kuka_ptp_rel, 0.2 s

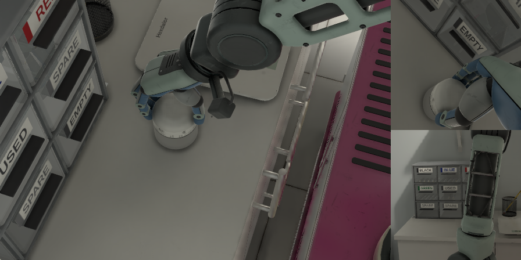R joints 35 -10 -55 136 -12 18 2, 247 -497 55, -1 9 -100, 10 -99 -9, 54, tips 13 5 105, 18 71 105, 3 72 105, -10 67 102, -23 69 92. Camera 631 -322 723, -48 -18 -86, -33 94 -1

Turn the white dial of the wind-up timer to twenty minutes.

PTP_REL {A1 11.02, A2 1.74, A3 12.35, A4 0.19, A5 -13.71, A6 1.40, A7 24.58}
GRIP(39.2)
